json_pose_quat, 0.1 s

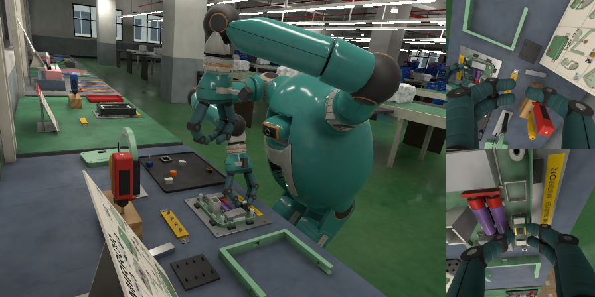R 334 179 43, -8 36 -93, -99 -16 2, 16, tips 0 -17 145, 12 16 147, -12 17 147. L 511 352 289, 2 0 -100, 86 50 1, 13, tips 0 15 129, 12 -14 131, -12 -14 131. Base. Camera 708 930 483, -35 -88 -31, -94 33 9
{"right": {"position": [0.334, 0.179, 0.043], "rotation": [0.114, -0.745, 0.640, 0.151], "gripper": 0.016, "thumb": [0.000, -0.017, 0.145], "index": [0.012, 0.016, 0.147], "middle": [-0.012, 0.017, 0.147]}, "left": {"position": [0.511, 0.352, 0.289], "rotation": [0.007, 0.499, 0.867, 0.004], "gripper": 0.013, "thumb": [0.000, 0.015, 0.129], "index": [0.012, -0.014, 0.131], "middle": [-0.012, -0.014, 0.131]}, "base": [0.000, 0.000, 0.000]}

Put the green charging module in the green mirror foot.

{"right": {"rotation": [0.114, -0.745, 0.640, 0.150], "gripper": 0.019, "thumb": [0.000, -0.019, 0.145], "index": [0.012, 0.018, 0.147], "middle": [-0.012, 0.019, 0.147]}, "left": {"position": [0.511, 0.351, 0.289], "gripper": 0.012, "index": [0.012, -0.015, 0.131]}}
